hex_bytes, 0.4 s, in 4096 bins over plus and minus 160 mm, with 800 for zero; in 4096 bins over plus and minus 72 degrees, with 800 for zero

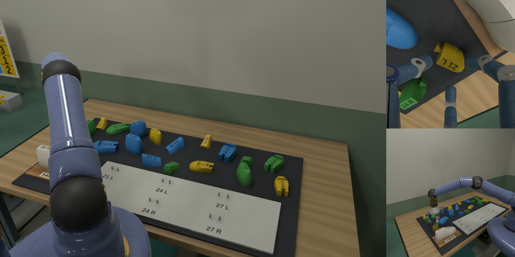R -486 634 1007, 0 100 0, -100 0 -1, 53, tips 0 -37 147, 29 16 147, -29 17 147. Base. Camera 731, 0 52 85, 100 0 0

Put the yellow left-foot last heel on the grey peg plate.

800800800800800800B7680085D80481480C8117E480F811800800800
